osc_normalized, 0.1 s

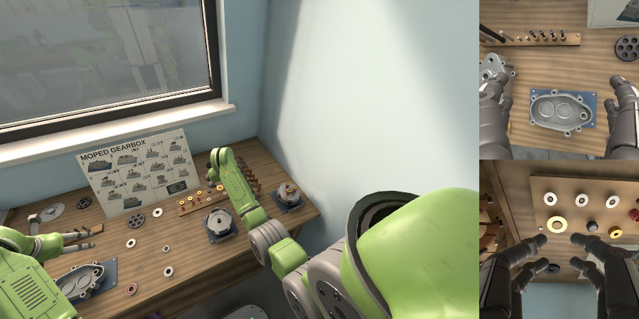R 642 -157 69, 37 3 -93, -8 100 0, 30, tips 18 -23 146, 18 23 146, -18 23 146, -18 -23 146. L 512 393 165, 40 15 -91, 3 -99 -15, 126, tips 18 74 147, 18 -74 147, -18 -74 147, -18 74 147. Base. Camera 107 -32 770, 64 -28 -72, -41 -91 0

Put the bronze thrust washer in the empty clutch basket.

[0.004, -0.003, -0.021, 0.000, 0.000, 0.000, 0.53, 0.000, 0.000, 0.000, 0.000, 0.000, 0.000, 0.000, 0.000, 0.000, 0.000, 0.000, 0.000, 0.000, 0.000, 0.000, 0.000, 0.000, 0.000, -1.00, 0.000, 0.000, 0.000, 0.000, 0.000, 0.000, 0.000, 0.000, 0.000, 0.000, 0.000, 0.000, 0.000, 0.000, 0.000]
